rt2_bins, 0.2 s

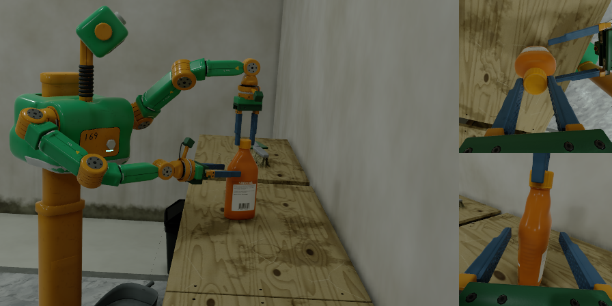R 357 319 997, 21 97 -10, 98 -21 1, 80. L 367 372 1085, -1 -1 -100, -37 -93 1, 38. Camera 1542 -921 1446, -67 70 -22, 71 70 6

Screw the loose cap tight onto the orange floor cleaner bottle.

0 125 112 128 127 128 129 2 128 132 128 128 128 128 163
